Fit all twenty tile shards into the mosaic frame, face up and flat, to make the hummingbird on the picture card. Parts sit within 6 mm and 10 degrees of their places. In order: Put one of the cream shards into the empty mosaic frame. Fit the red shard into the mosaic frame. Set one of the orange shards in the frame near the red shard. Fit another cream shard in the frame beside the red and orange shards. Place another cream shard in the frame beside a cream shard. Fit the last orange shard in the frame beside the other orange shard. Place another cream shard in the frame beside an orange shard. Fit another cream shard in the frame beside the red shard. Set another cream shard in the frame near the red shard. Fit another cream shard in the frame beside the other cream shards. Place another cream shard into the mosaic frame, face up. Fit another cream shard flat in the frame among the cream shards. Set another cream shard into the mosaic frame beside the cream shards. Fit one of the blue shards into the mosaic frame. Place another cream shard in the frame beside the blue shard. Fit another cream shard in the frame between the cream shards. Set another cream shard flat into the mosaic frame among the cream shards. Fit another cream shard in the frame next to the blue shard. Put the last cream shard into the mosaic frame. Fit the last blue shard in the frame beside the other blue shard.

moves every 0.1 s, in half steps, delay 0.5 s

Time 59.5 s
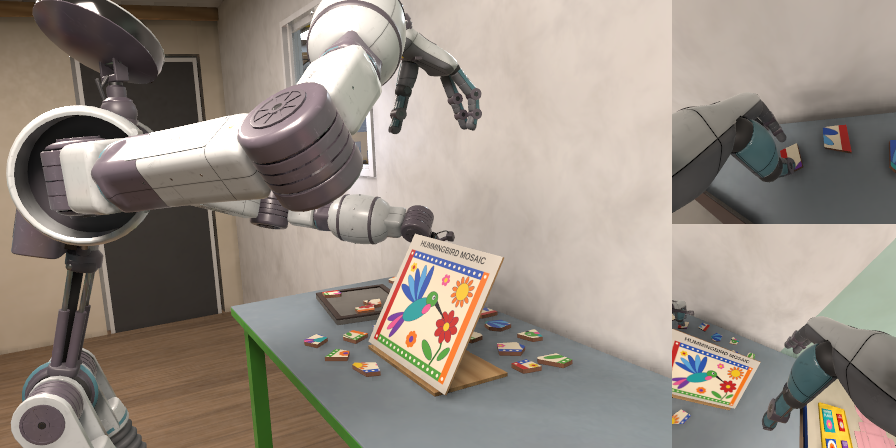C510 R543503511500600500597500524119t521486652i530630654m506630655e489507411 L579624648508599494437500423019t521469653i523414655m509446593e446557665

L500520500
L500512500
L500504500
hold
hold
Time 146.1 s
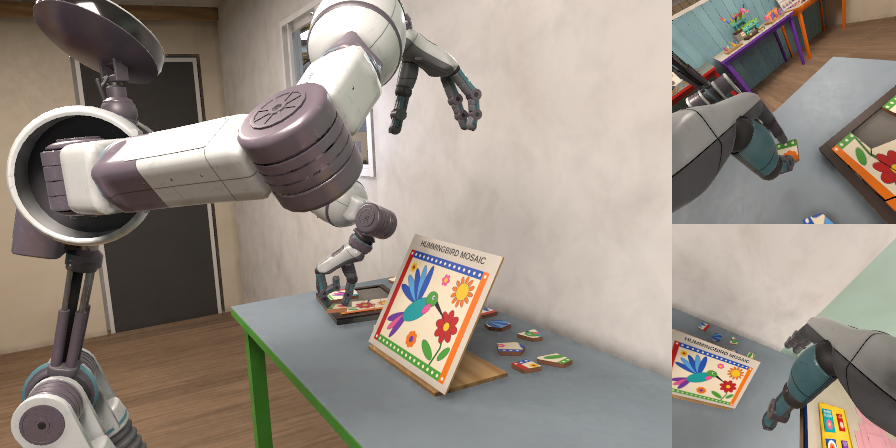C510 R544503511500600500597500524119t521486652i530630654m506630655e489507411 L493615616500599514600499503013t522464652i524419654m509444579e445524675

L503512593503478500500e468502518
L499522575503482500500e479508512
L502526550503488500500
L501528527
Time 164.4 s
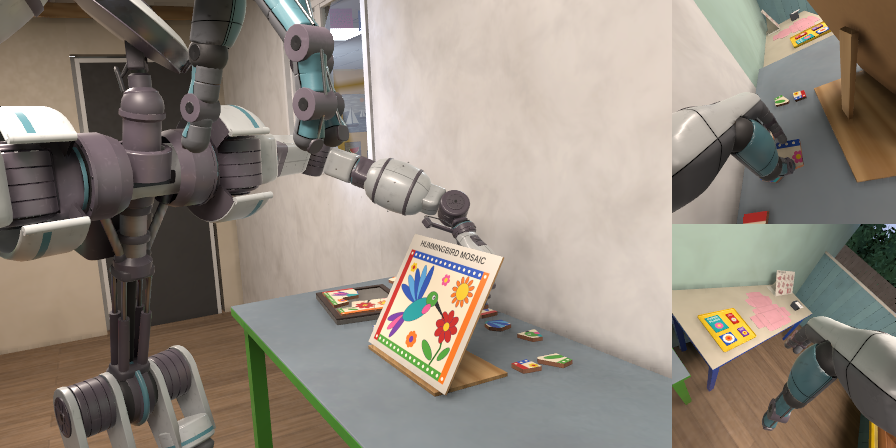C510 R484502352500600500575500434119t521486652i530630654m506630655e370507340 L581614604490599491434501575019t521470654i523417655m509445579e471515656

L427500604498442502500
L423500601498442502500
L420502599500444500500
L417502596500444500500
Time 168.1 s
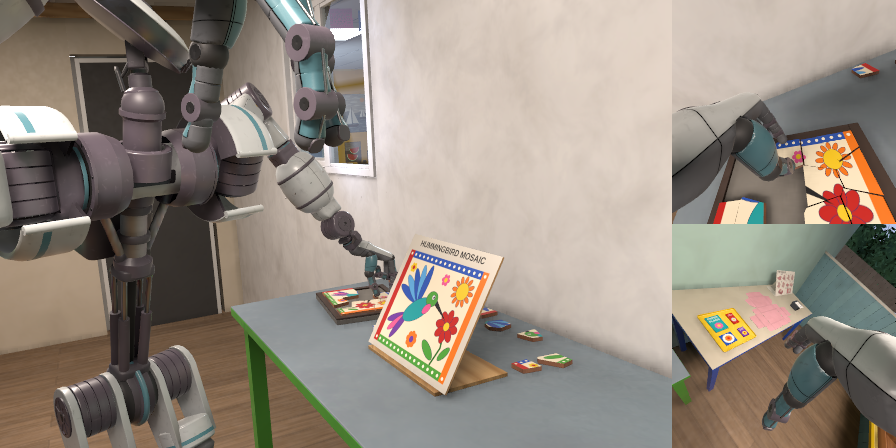C510 R484502352500600500575500434119t521486652i530630654m506630655e370507340 L529627675510598484413501451019t520470654i523417655m509445579e436482654

L500496500t501505500i499492500m499500509
L500490500t501506500i499492500m500500506
L500484500t500503500i500497500
L500480500m500500502
L500486500
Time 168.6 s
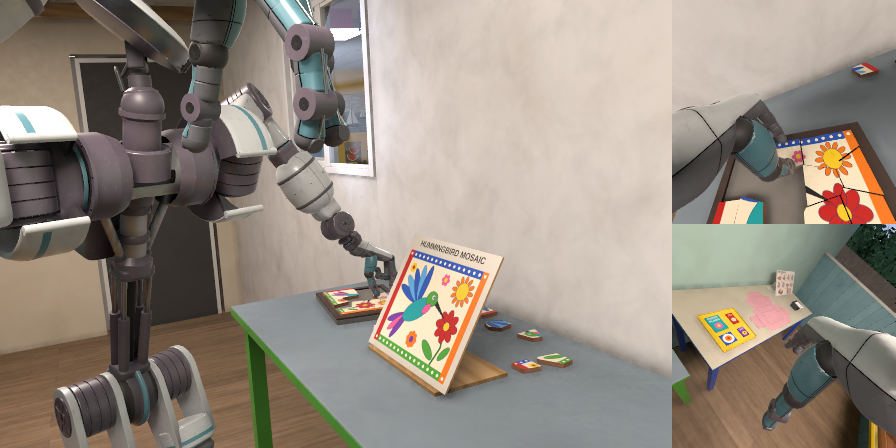C510 R484503352500600500575500434119t521486652i530630654m506630655e370507340 L529628675510598484413501451019t521470653i523416654m509446586e436483654

hold
L500500500
Lt500499500
hold
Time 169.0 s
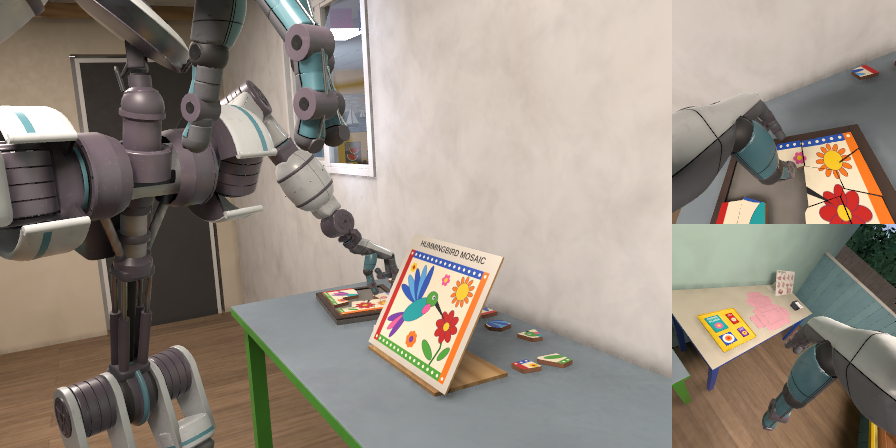C510 R484503352500600500575500434119t521486652i530630654m506630655e370507340 L529624675510598484413501451028t521475653i522408655m509446592e435480653

hold
L507490495t500501500
L518480492500502502500
L544472479500504502500
L569468467502506500500
L591478453502506500500
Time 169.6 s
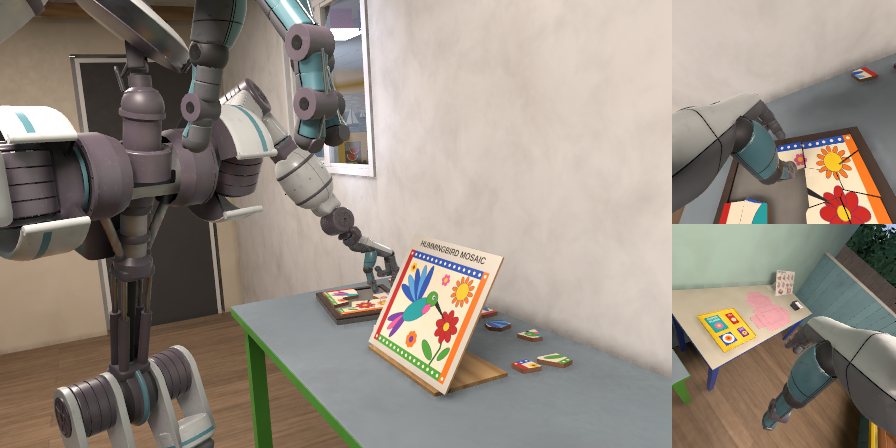C510 R484502352500600500575500434119t521486652i530630654m506630655e370507340 L529624675510598484413501451028t521475653i522408655m508446593e435480653

L599490443502506502500
L603498433503508503500
L600500429504508501500
L595500423504508501500
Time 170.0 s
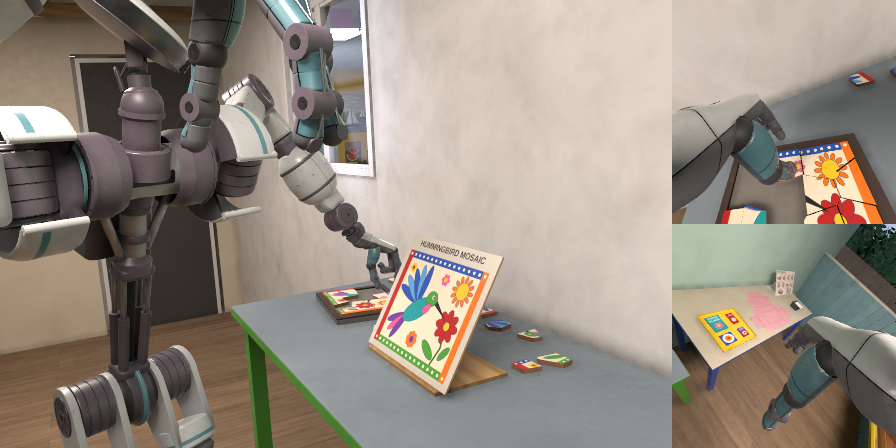C510 R483502352500600500575500434119t521486652i530630654m506630655e370507340 L533620673510598484412501452028t521476653i522408655m508446593e440476652

L590500420504508501500
L585500415502508500500
L582500412502508500500e592492449
L576500409504508501500e584492447
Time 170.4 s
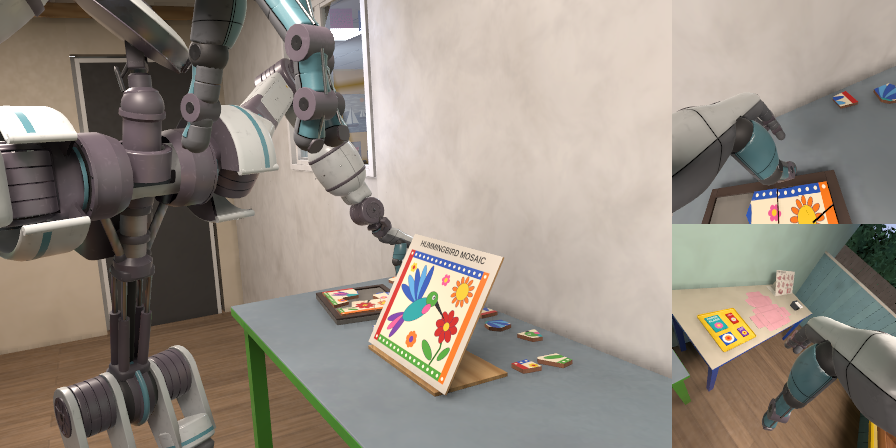C510 R484502352499600500575500434119t521486652i530630654m506630655e370507340 L557617659507599486410500457028t521476653i522408655m508446593e474466644

L568500407504508501500e581492443
L559500413502508500500
L546502424502506500500
L540504431502506500500
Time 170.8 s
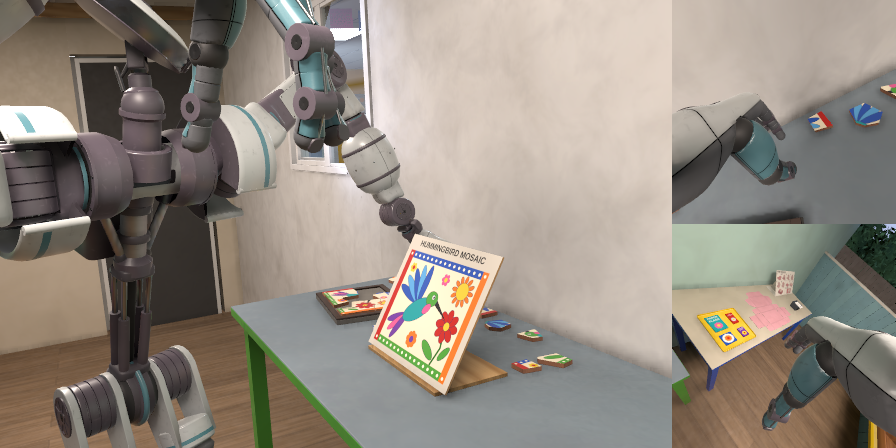C510 R484502352499600500575500434119t521486652i530630654m506630655e370507340 L574617644506599487408500462028t521476653i522408655m508446593e493463635

L536510434
L534518434500504500500
L525526444500504500500
L517528463500504500500
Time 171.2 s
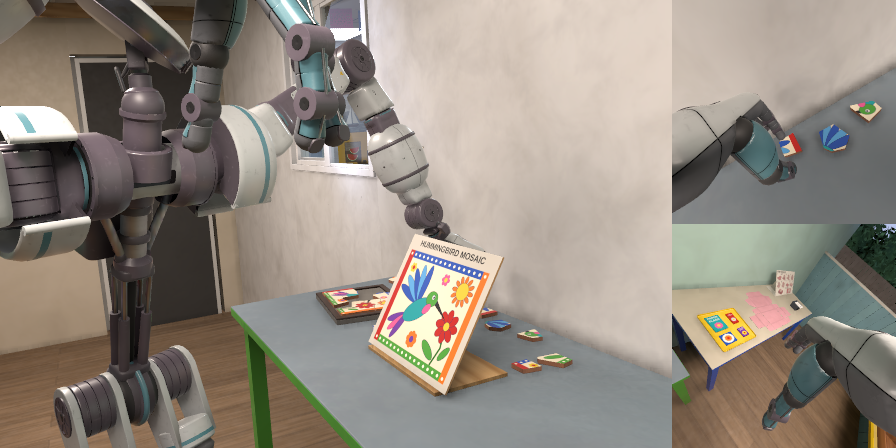C510 R484503352499600500575500434119t521486652i530630654m506630655e370507340 L590617623504599489405500468028t521476653i522408655m508446593e513461621

L508526481e530518476
L503520495
L500512500
hold
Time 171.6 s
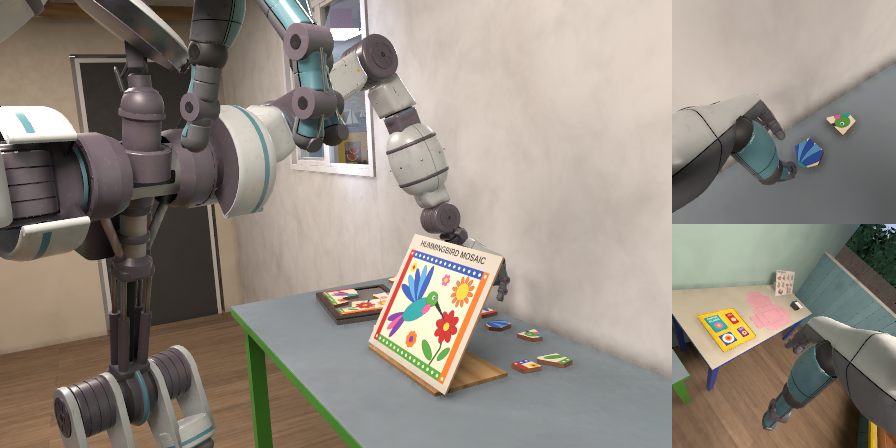C510 R484503352499600500575500434119t521486652i530630654m506630655e370507340 L597620609503599490404500471028t521476653i522408655m508446593e526462608

hold
hold
hold
hold
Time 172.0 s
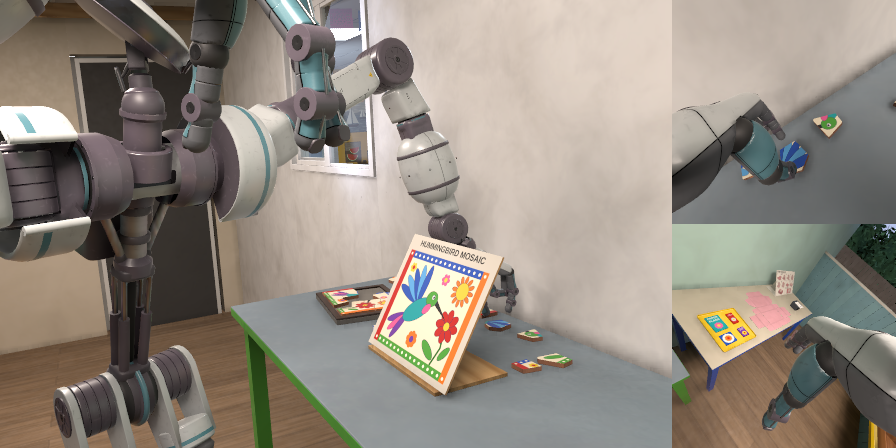C510 R484502352500600500575500434119t521486652i530630654m506630655e370507340 L599625605503599490404500472028t521476653i522408655m508446593e531466605

L500510500502502500500e510506492
L500520498502504500500e517514489
L500526498502504500500e516520493
L502524498e516520491
L500518500e512514492
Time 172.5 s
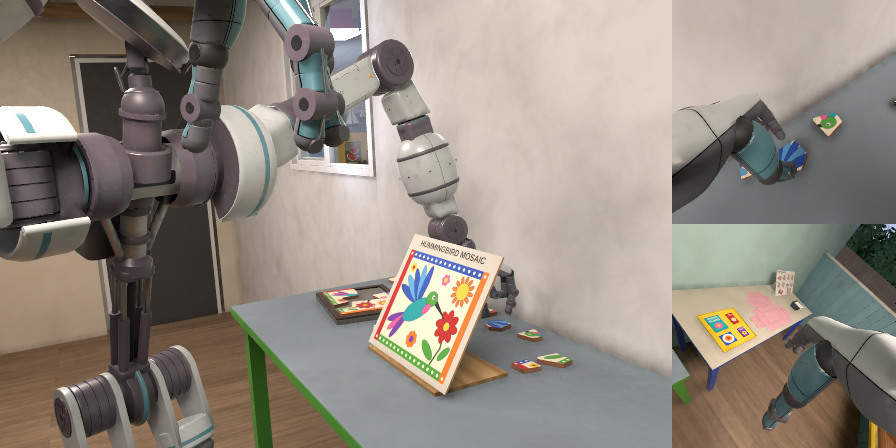C510 R484503352500600500575500434119t521486652i530630654m506630655e370507340 L599625605503599490404500472028t521476653i522408655m508446593e531466605

L500510500e510508490
Le511504486
L500502500
Lt500500501
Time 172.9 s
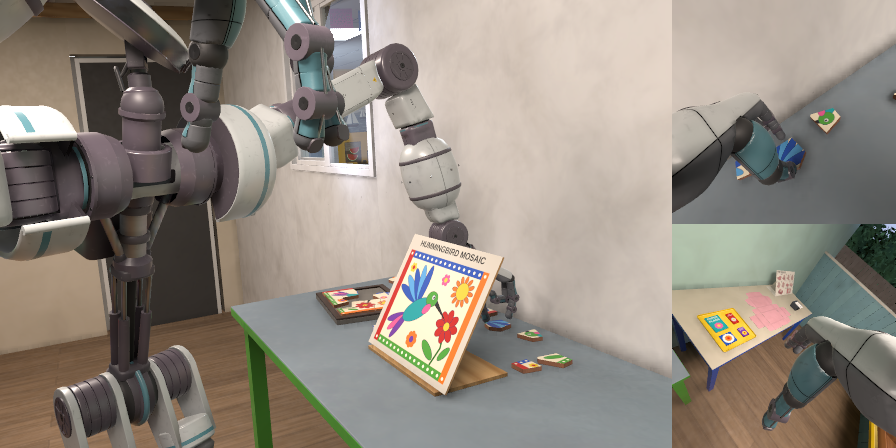C510 R484503352499600500575501434119t521486652i530630654m506630655e370507340 L599630605502600491403500474028t521476653i522408655m508446593e534469603

hold
hold
hold
Lt500498500i500501500
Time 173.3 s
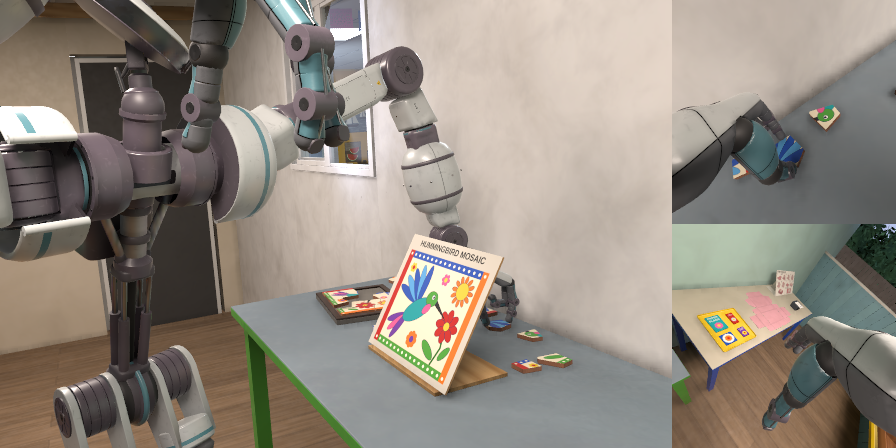C510 R484502352500600500575500434119t521486652i530630654m506630655e370507340 L599631605503600491403500474028t521476653i522408655m508446593e536470601

Lt500494500i500505500
hold
Lt500494500i499500500
Lt500494499
Lt500494499i500498500
Lt500494500
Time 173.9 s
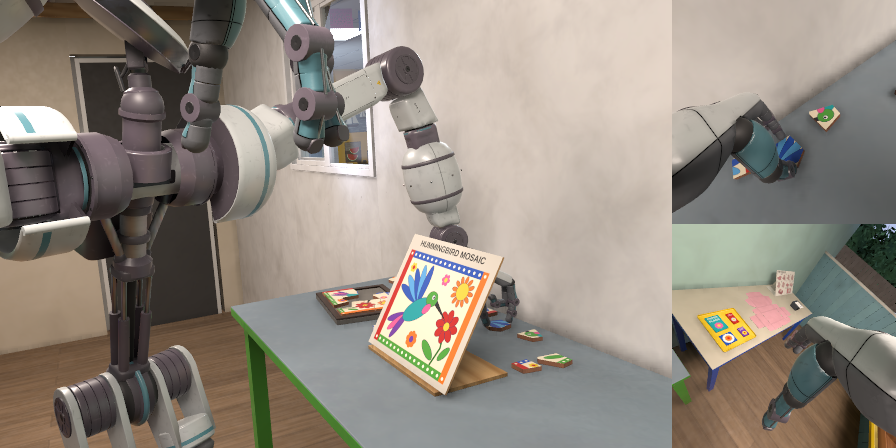C510 R484503352500600500575500434119t521486652i530630654m506630655e370507340 L599631605502600491403500474027t522475654i522409655m508446593e536470601

Lt499500500i500501500
Lt500494499i501508499m500500498
Lt501487496i502515497m500501496
Lt502481495i503519496e506502493
L502496500m500500496
L502488500m500500496e504486484
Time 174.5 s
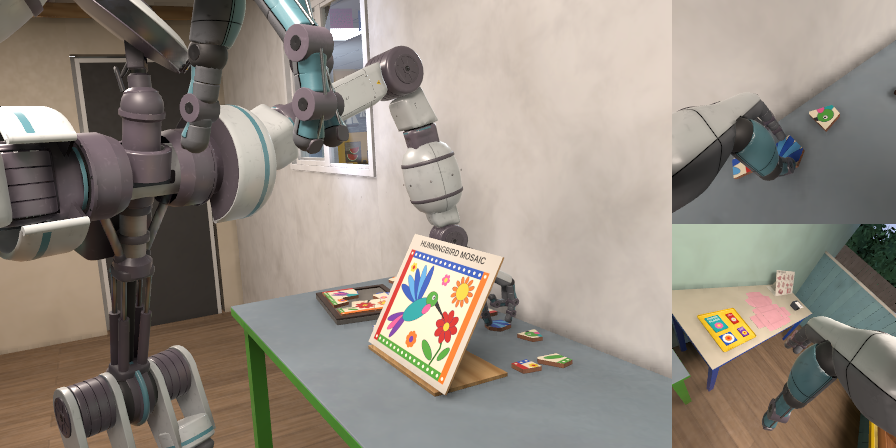C510 R484503352500600500575500434119t521486652i530630654m506630655e370507340 L599631605502600491403500474020t522468654i522410655m508445593e536470601

L502476500m500500496e504476474
L500468500m500500496e506470466
L498470500e502472472
L498476500m500500496e500478482
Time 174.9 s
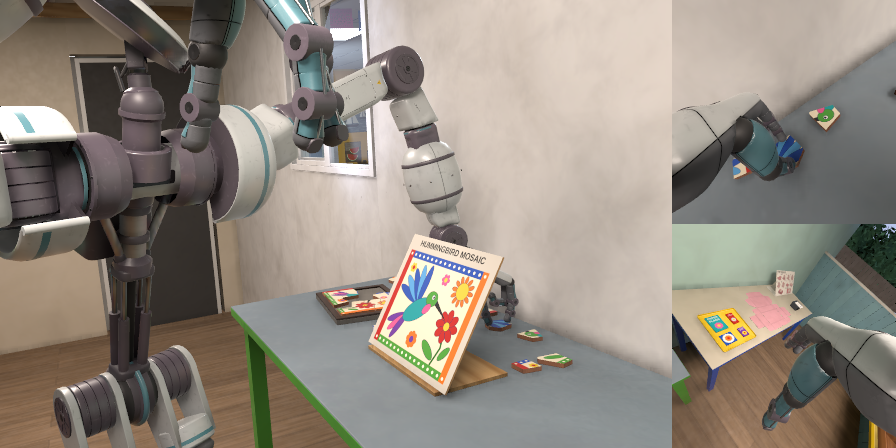C510 R483502352500600500575500434119t521486652i530630654m506630655e370507340 L599631605503600491403500474018t522468653i523414654m509446589e536470601

L498488502e501488488
L502494500m500500497
Lm500499498
hold
